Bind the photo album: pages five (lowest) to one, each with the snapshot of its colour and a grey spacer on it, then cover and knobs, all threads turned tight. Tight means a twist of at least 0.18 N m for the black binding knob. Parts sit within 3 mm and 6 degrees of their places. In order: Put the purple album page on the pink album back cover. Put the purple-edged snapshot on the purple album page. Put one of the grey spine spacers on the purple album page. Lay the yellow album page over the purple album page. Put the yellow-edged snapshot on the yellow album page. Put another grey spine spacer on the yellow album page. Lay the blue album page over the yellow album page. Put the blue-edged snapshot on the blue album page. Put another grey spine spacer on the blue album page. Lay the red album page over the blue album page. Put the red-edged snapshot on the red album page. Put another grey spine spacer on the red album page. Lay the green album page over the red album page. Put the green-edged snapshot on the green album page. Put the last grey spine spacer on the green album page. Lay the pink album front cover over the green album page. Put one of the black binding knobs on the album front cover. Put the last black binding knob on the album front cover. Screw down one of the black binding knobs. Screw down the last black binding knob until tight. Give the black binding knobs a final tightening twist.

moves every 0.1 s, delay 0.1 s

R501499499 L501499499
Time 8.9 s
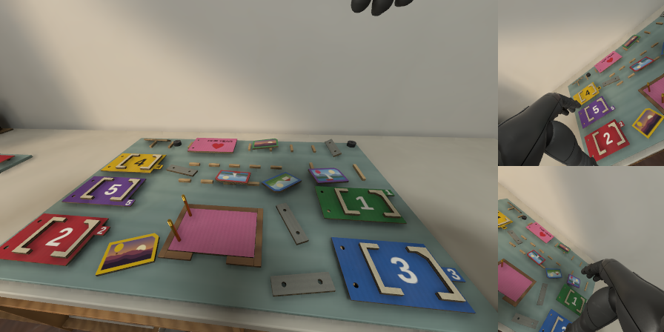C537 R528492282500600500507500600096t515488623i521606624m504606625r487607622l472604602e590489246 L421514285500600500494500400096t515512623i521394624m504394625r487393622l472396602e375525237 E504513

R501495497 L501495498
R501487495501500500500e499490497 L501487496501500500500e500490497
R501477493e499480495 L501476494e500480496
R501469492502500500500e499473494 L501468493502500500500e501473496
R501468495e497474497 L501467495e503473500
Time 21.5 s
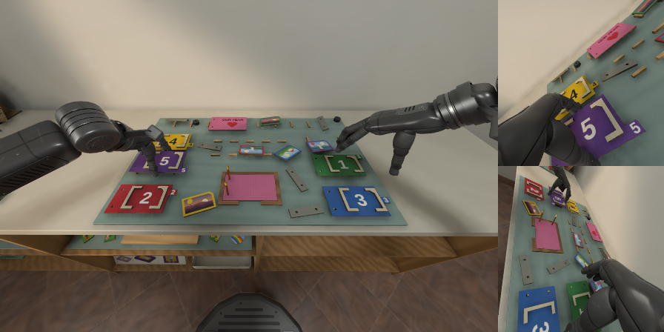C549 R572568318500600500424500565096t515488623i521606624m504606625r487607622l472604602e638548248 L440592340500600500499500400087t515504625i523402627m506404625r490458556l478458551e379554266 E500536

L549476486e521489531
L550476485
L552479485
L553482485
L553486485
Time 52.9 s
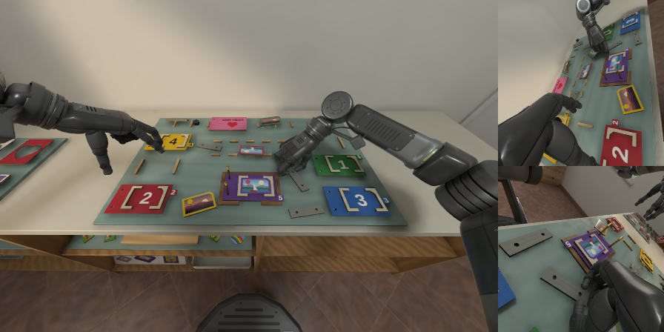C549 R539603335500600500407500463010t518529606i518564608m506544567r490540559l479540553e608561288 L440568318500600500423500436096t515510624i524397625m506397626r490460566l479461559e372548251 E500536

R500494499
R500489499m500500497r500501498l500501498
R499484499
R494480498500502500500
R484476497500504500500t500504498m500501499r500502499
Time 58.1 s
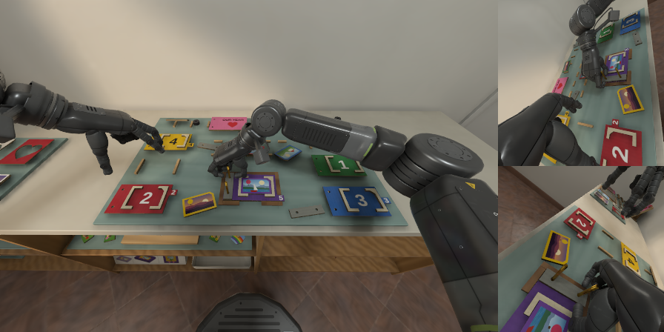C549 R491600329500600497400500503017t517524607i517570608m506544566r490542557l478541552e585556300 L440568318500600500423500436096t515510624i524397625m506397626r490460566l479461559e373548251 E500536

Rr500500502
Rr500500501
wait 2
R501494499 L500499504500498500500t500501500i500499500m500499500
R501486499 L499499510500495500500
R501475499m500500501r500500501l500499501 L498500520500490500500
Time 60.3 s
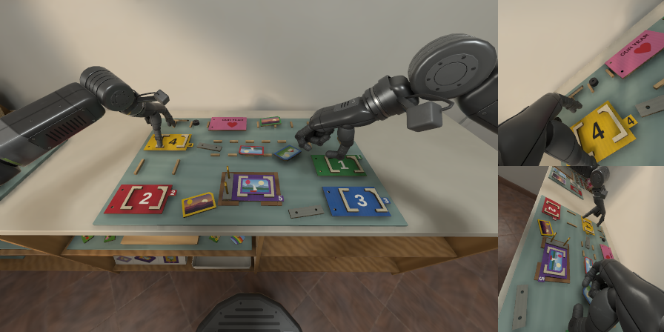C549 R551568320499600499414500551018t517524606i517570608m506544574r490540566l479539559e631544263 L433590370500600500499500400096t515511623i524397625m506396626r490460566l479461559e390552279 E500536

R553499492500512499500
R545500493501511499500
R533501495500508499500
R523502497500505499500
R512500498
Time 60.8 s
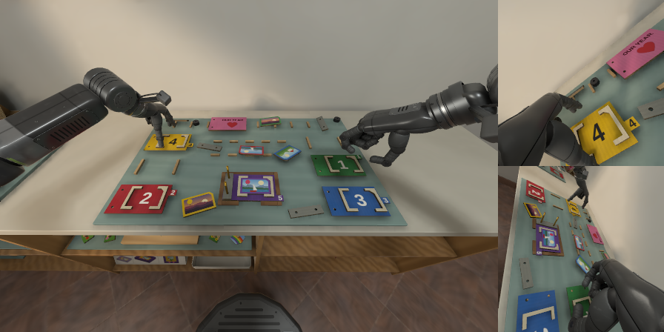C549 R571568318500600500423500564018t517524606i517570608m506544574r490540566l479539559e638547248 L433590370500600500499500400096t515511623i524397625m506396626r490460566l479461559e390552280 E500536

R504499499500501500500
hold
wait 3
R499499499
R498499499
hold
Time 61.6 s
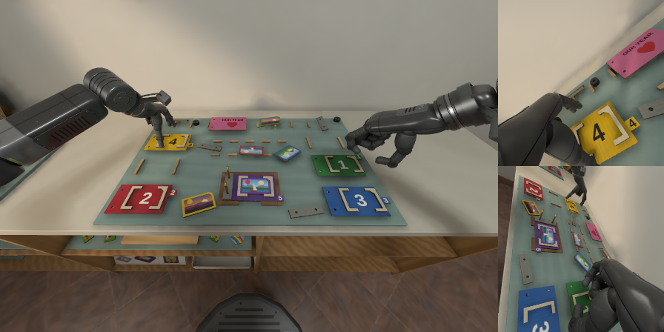C549 R572568318500600500424500565018t517524606i517570608m506544574r490540566l479539559e638547247 L433590370500600500499500400096t515511623i524397625m506396626r490460566l479461559e390552279 E500536

hold
hold
L500506499
L500513499
L499519499
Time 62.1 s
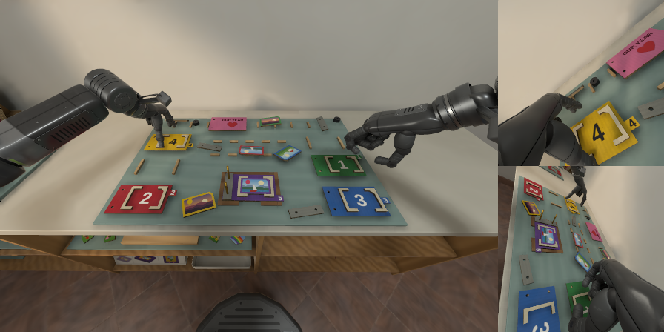C549 R572568318500600500424500565018t517524606i517570608m506544574r490540566l479539559e638547248 L433592370500600500499500400096t515511623i524397625m506396626r490460566l479461559e390553279 E500536

L499518499
L499516499
L500511499
L500505499
hold
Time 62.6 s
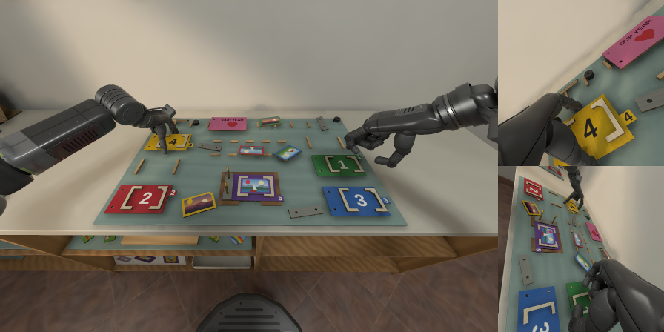C549 R572568318500600500424500565018t517524606i517570608m506544574r490540566l479539559e638547248 L433599370500600501499501400096t515511623i524397625m506396626r490460566l479461559e390556279 E500536

hold
L500500499t500496501i500502500m501502500
Lt500494501i500504500m501504500
Lt500494501i500502500
Lt500499500i500496499m500505500
Lt500501500i501494498m500505500
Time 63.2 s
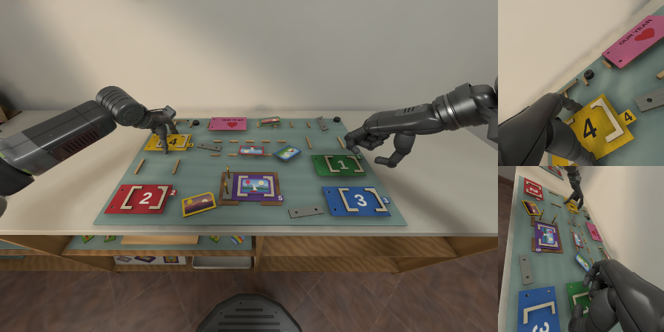C549 R572569318500600500424500565018t517524606i517570608m506544574r490540566l479539559e638547248 L433599370500600501500501400093t515508624i523402627m507398625r490460566l479461559e390556279 E500536

Lm500505500
Lm500505500
Lm500506500
Li500496499m500506500
Lm500506500
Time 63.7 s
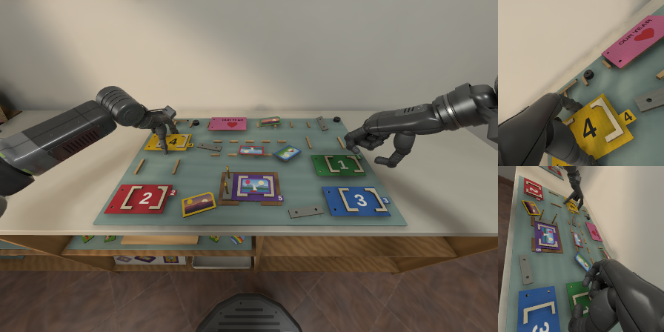C549 R572569318500600500424500565018t517524606i517570608m506544574r490540566l479539559e638547248 L433599370500600501499501400092t515508624i524400626m506403625r490460566l479461559e390556279 E500536

Lm500506500
Lm500506501
Lt500498501m500501501
Lt500491502i500503501m500503501r500500499
Lt500485503i500506502m500506500r500500497l500500497
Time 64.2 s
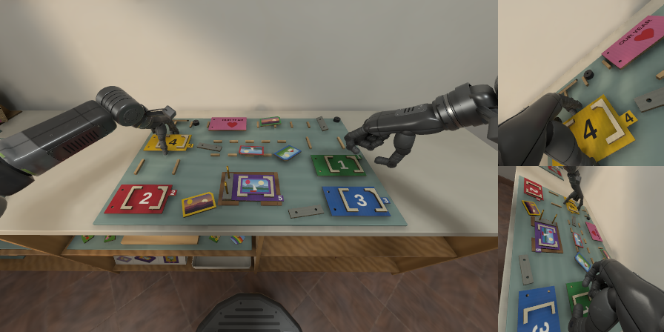C549 R572569318500600500424500565018t517524606i517570608m506544574r490540566l479539559e638547248 L433599370500600501499501400093t515509624i524396625m506405625r490460566l479461559e390556279 E500536

Lt500483503i500507502m500509500
Lm500510500r500500497l501500497
Lm500511500r500500497l501499498
Lt499486502l501499498
Lr500500497l500500498
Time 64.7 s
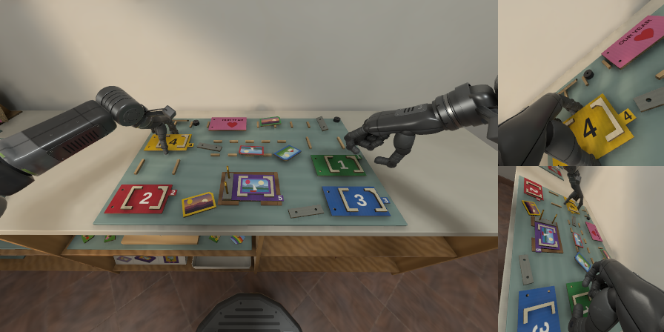C549 R572569318500600500424500565018t517524606i517570608m506544574r490540566l479539559e638547248 L433599370500600501499501400087t515505625i524402627m507404625r490460561l479460555e390556279 E500536

Ll500500498
Lr500499497l500500498
L499498499
L499494499r500499498l500499498
L500490499
L503487498
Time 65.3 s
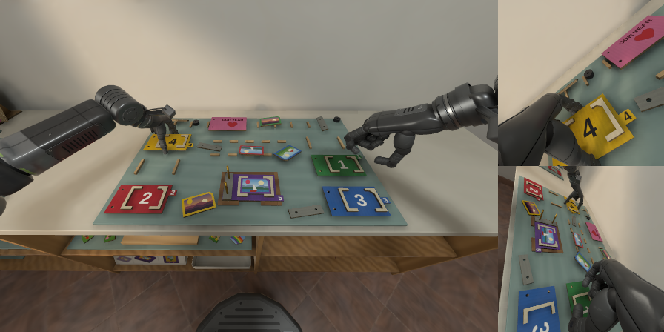C549 R572569318500600500424500565018t517524606i517570608m506544574r490540566l479539559e638547248 L432598370500600500500500400087t515505625i524402627m507404625r490459557l479459552e390556279 E500536

L509487494t500487502r499499499l500499499
L517487488
L527486482
L536484476e504492505
Re500497499 L543483472e506490507
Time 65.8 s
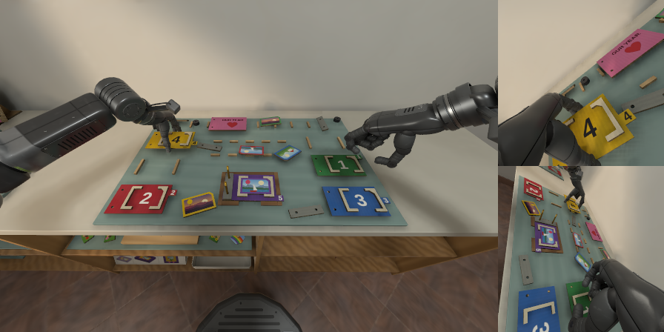C549 R572568318500600500424500565018t517524606i517570608m506544574r490540566l479539559e638547247 L442592364500600501499501400087t515505625i524402627m507404625r490458556l478458551e390553280 E500536

L545483470
L546482469
L546482468
L547484468
L547485469499501500500e521489517
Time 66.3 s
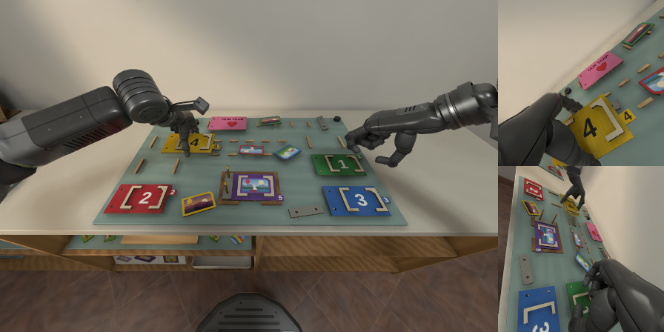C549 R572568317500600500424500565018t517524606i517570608m506544574r490540566l479539559e638545247 L464584349500600501500501400087t515505625i524402627m507404625r490458556l478458551e396549285 E500536

L547486469e525487518
L546488468e526488518
L548491467e531491520
L548494467e536493521
L547496469e539494520
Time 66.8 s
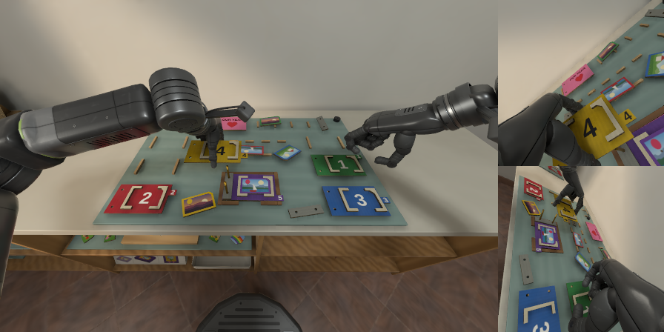C549 R572568318500600500424500565018t517524606i517570608m506544574r490540566l479539559e638546247 L485579336499600500499500400087t515505625i524402627m507404625r490458556l478458551e406544292 E500536

L545499469e539495518
L541502472e538496515
L534505476t499488502i500503501r500499500e533498512
L524507483e524501508
L513509489e514504505
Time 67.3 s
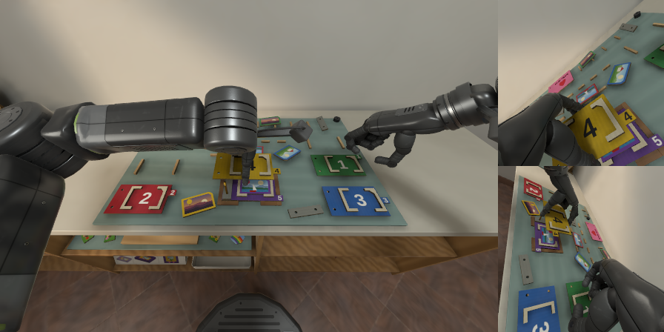C549 R572568318500600500424500565018t517524606i517570608m506544574r490540566l479539559e638545247 L504580323499600500499500400087t515505625i524402627m507404625r490458556l478458551e424542300 E500536

L505507495
L501504498
hold
hold
hold
L499500498500500497500
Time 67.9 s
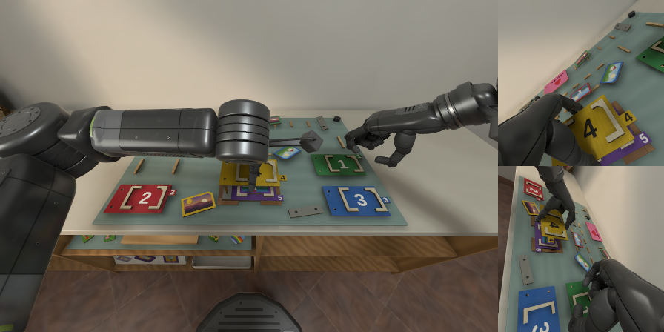C549 R572568317500600500424500565018t517524606i517570608m506544574r490540566l479539559e638545247 L507583321499600500499500400087t515506625i524403627m507405626r490457556l478458551e428543301 E500536

L498502498500500496500
hold
L498502499
L500502499
L500503499
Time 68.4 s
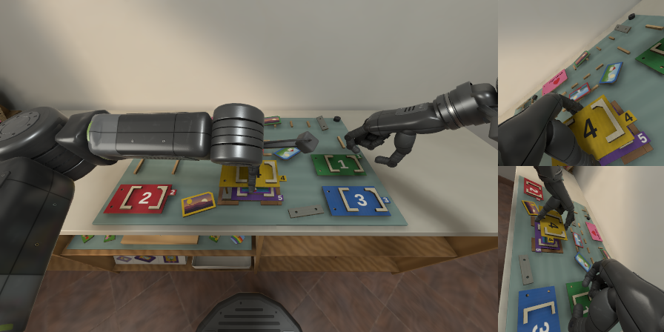C549 R572568317500600500424500565018t517524606i517570608m506544574r490540566l479539559e638545247 L507584321503600500499500400087t515506625i524403627m507405626r490457556l478458551e426545301 E500536

L499503499
L499504499
hold
L499501499
hold
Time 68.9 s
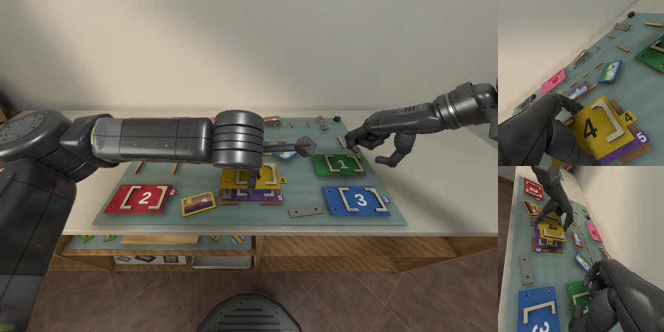C549 R572568317500600500424500565018t517524606i517570608m506544574r490540566l479539559e638545247 L507586321503600500499500400087t515506625i524403627m507405626r490457556l478458551e426546301 E500536

hold
Lt501487501i499502500
hold
hold
L498499500
Lt500485502i500499500
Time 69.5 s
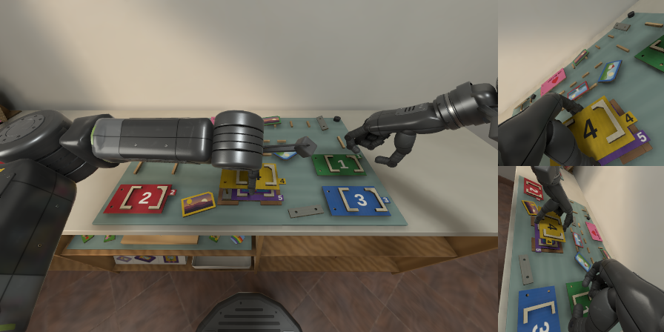C549 R572568317500600500424500565018t517524606i517570608m506544574r490540566l479539559e638545247 L507586321503600500499500400086t515506624i523404627m506406626r490457556l478458551e426546301 E500536

hold
hold
L499497499i500502500
L500496499500501499500
hold
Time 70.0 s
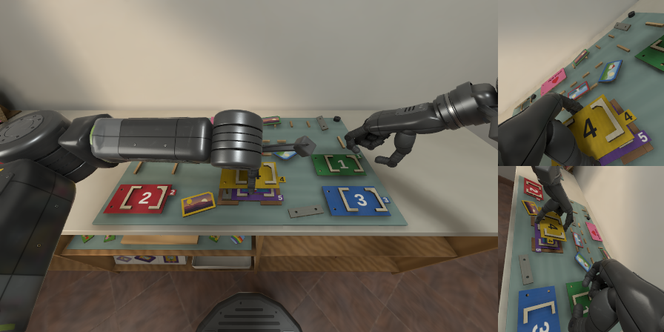C549 R572568317500600500424500565018t517524606i517570608m506544574r490540566l479539559e638545247 L507585321503600500498500400086t515505624i523403627m506405626r490457556l478458551e426545301 E500536

L499498500
L499499500
hold
L500500498
hold
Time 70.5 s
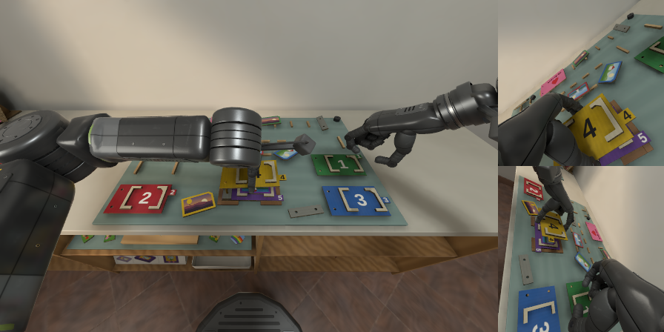C549 R572568317500600500424500565018t517524606i517570608m506544574r490540566l479539559e638545247 L507585321504600500498500400086t516505624i523403627m506405626r490457556l478458551e425546301 E500536

hold
L498499498t499487502
hold
L498499499
L498499500
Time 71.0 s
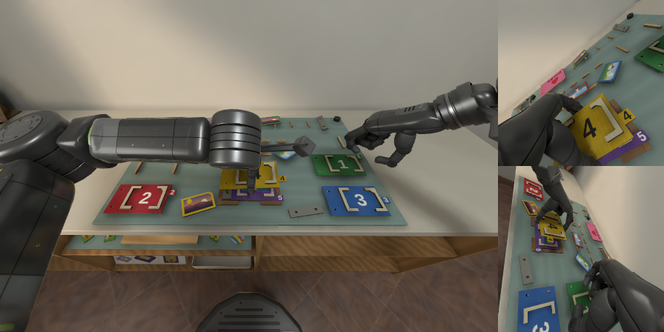C549 R572568317500600500424500565018t517524606i517570608m506544574r490540566l479539559e638545247 L507585321504600500498500400086t515505624i523403627m506405626r490457556l478458551e425546301 E500536

L498500501
L499500500
hold
L500499499
hold
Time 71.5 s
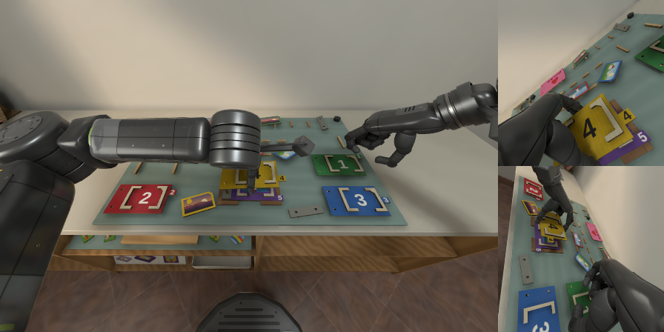C549 R572568317500600500424500565018t517524606i517570608m506544574r490540566l479539559e638545247 L507586321504600500498500400086t515505624i523403627m506405626r490457556l478458551e425546301 E500536

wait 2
L499498499
L499497499500500501500
L500499498500500504500
L501503498500500507500
L501507498501500506500
L500509499t498487502i501502501
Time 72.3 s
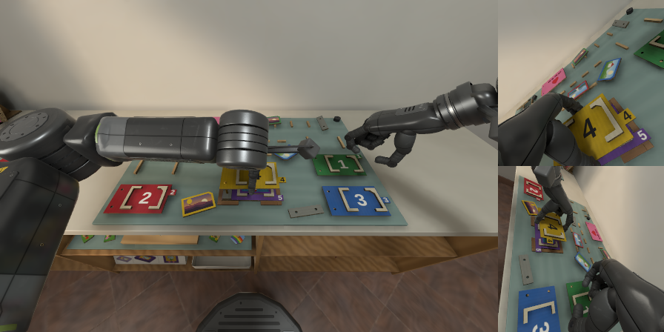C549 R572568317500600500424500565018t517524606i517570608m506544574r490540566l479539559e638545247 L507587321497600500498500400086t515505624i523403627m506405626r490457556l478458551e429545302 E500536

L499506499
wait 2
L499499499
hold
L499499499500499500500
L499497500500498500500t501486502m499510499
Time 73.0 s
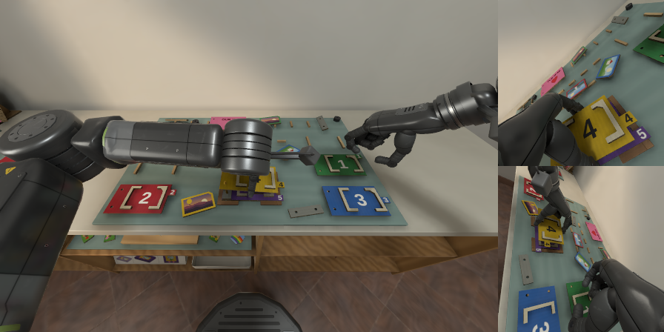C549 R572568317500600500424500565018t517524606i517570608m506544574r490540566l479539559e638545247 L507589321496600500498500400086t514506624i524403627m507405626r490457556l478458551e429546302 E500536

L499497500500498500500
hold
L500499500
L500499499
hold
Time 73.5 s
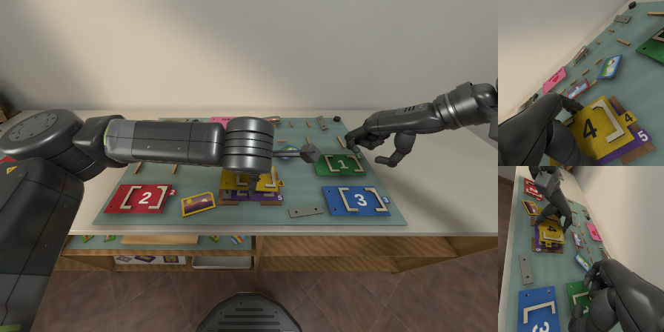C549 R572568317500600500424500565018t517524606i517570608m506544574r490540566l479539559e638545247 L507588321496600500500500400086t515506624i524403627m506405625r490457556l478458551e429546302 E500536

hold
L499499498
hold
L498500498
hold
L498500500
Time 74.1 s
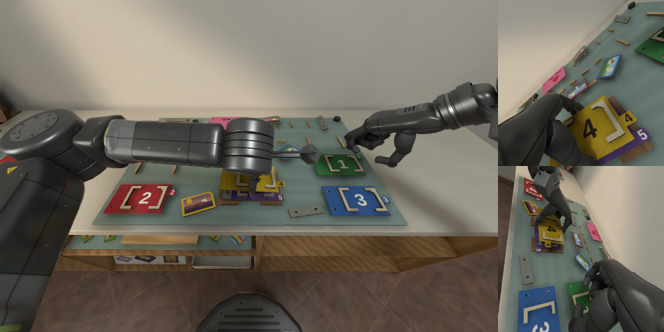C549 R572568317500600500424500565018t517524606i517570608m506544574r490540566l479539559e638545247 L507588321496600500500500400086t515505624i524403627m506405625r490457556l478458551e429546302 E500536

hold
Li499502500m501510499
hold
L500499499
hold
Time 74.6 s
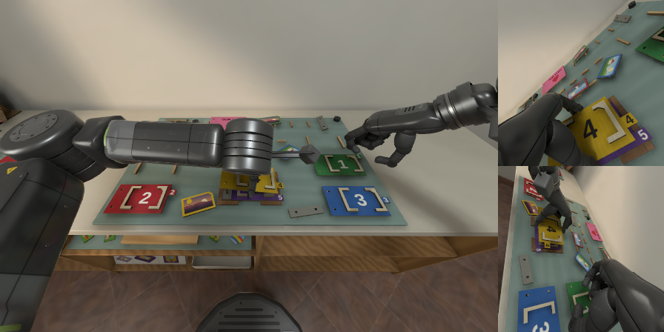C549 R572568317500600500424500565018t517524606i517570608m506544574r490540566l479539559e638545247 L507589321496600500500500400086t515506624i523404627m506406625r490457556l478458551e429546302 E500536

hold
hold
L498497499500500495500
L498497499500500490500e483504496
L497501499500500491500
L498505499500501495500
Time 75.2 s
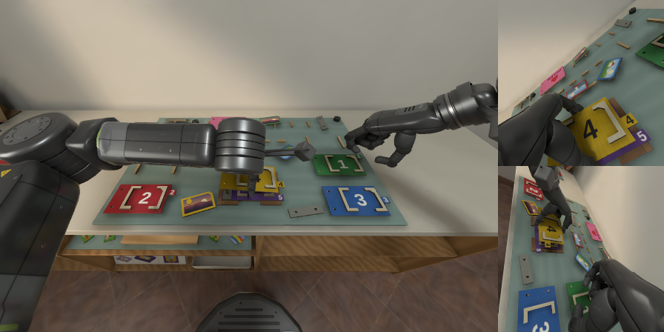C549 R572568317500600500424500565018t517524606i517570608m506544574r490540566l479539559e638545247 L507588321504600500500500400086t515506624i523404627m506406625r490457556l478458551e427547301 E500536

L500506499
hold
hold
hold
L499504499
